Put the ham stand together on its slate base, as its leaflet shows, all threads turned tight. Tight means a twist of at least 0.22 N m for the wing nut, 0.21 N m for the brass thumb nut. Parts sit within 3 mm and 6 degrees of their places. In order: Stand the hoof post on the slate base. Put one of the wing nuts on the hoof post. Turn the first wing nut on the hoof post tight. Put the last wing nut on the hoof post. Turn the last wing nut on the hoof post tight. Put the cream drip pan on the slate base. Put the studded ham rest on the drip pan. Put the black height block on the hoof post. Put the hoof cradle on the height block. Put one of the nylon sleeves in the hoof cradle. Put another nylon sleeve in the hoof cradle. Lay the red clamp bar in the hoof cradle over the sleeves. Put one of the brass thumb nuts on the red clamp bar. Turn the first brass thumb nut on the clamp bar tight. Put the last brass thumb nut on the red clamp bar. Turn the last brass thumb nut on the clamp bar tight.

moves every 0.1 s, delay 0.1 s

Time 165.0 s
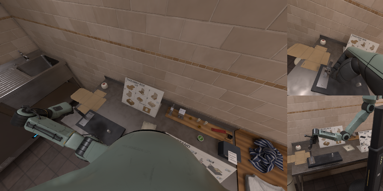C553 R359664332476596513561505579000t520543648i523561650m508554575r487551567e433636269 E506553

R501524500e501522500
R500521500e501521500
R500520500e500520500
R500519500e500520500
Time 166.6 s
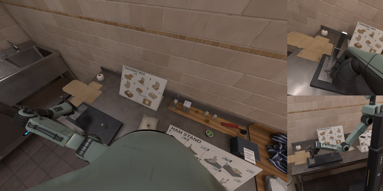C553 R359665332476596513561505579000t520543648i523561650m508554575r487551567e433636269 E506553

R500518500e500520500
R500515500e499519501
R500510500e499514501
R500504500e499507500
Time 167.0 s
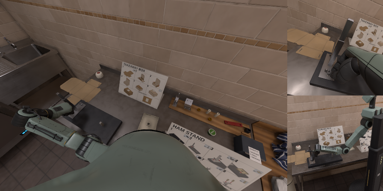C553 R359664332476596513561505579000t520543648i523561650m508554575r487551567e433636269 E506553

hold
hold
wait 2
R500501500
R500503500502500500500t502513496i501492497
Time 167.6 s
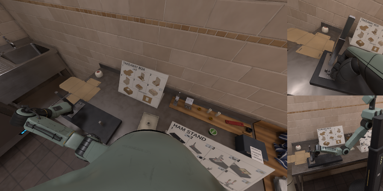C553 R359663332476596513561505579000t520543648i523561650m508554575r487551567e433636269 E506553

R500504499504500500500
R500504498504499500500
R499504499
R500505500501500500500
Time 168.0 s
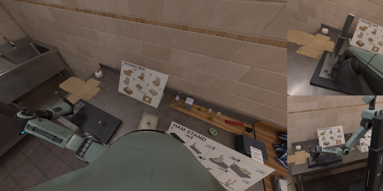C553 R358664332476596517560501580000t519543648i523560650m508554575r487551567e434637267 E506553

R500505501501501500500
R501505501
R501504501
R501504501
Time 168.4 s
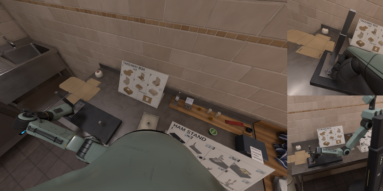C553 R358666332476595518561500579000t519543648i523560650m508554575r487551567e434638267 E506553

R501504501
R501503500
R500503500
R499502500
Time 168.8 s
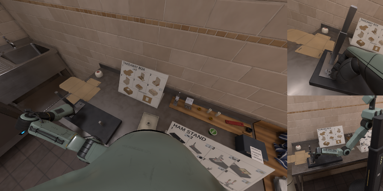C553 R359668333476595518561500579000t519543649i523560650m508554575r487551567e435638267 E506553

R499503500
Rt504514496
R500500500
hold
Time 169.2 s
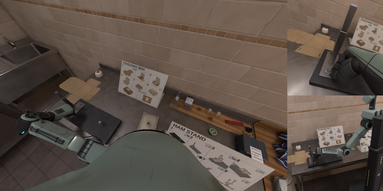C553 R358668333476595518561500579000t519543648i523560650m508554575r487551567e434638267 E506553

hold
hold
hold
hold
R497499497t503513496i501494498
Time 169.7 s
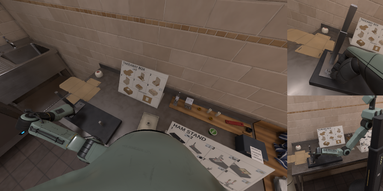C553 R359668333476595518561500579000t519543649i523560650m508554575r487551567e435638267 E506553

R495498495t501506498i500497499
R495498495t500499500i500499500
R495498495500499500500i500499500
R495499496500499499500t500498500i500499500
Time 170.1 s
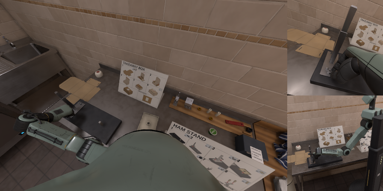C553 R358668331476595518561500579000t520543648i522563651m508554575r487551567e434638266 E506553

R496499496499500498500t500498500i500498499
R496499495t500497500i500498499
R495500493t500494500i500502500m500499502r500499502
R494500489500499500500t500492500i499511499m500499507r500498506
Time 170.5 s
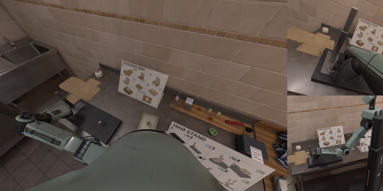C553 R357668330478596517561499579000t519540649i522565651m508554575r487551567e432636266 E506553

R493500487t500490500i498515497m500500508r500499506
R489500488t500489500i498522495m500500507r500499507
R486500489t500489500i497525496m499501505r500499506
R483500494t500489500i498523497r500499505
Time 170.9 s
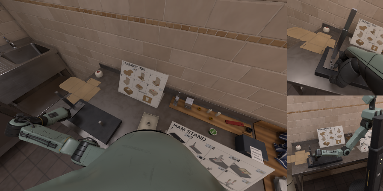C553 R353668325478596517560499580021t519529649i520585648m508553584r487549575e431635264 E506553

R483500500t500493500i499514498m500499505r500499503
R483499507t500497500i499507500r500500502
R482499515t500501500i500500502
R484499523t500502500i501496503
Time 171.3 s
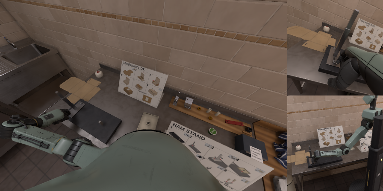C553 R348668324481597517563499578037t519520648i518602646m508552589r487548579e424630265 E506553

R487499529t500503500i501494503
R494500531t500503500i501497503
R507504518i501490502
R515500505i501492501
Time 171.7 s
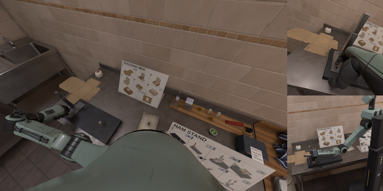C554 R347668331479596517562500579031t519524649i519595649m508552589r487549580e425626266 E506553

R517498497i500494500
R515500494
R511502492
R506501488
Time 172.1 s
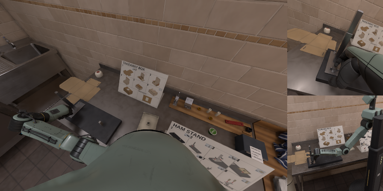C553 R353668331478596517560500580026t519525649i519588650m508552589r487549580e429633267 E506553

R503499485
R498499485
R492500486
R486501491
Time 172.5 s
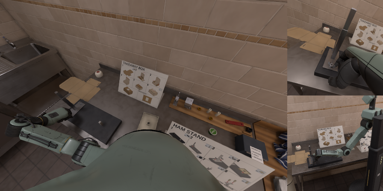C553 R353668325478596517560499580027t519525648i519590650m508552589r487549580e431636264 E506553

R484500496i501496500
R485500501i501495500
R485499508i501494499
R489500513
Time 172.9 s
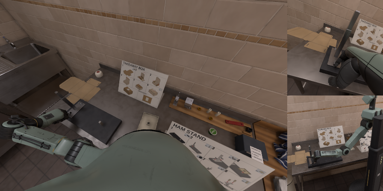C553 R347668324479596517561499580026t519525649i519588650m508552589r487549580e426631264 E506553

R494500516i501498500
R501500517
R507501515i500503501
R511501511
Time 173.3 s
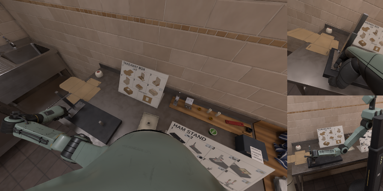C553 R346668330478596517560499580023t519525649i521582649m508552589r487549580e424627267 E506553

R515501507i499506501
R517501502i499507501
R516501496
R513501490i498505500
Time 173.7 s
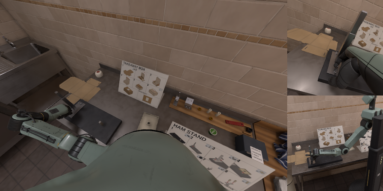C553 R352668332478596517560500580025t519525649i520587650m508552590r487549580e428631268 E506553

R508500485
R502500484
R497500485
R492500487i500497499
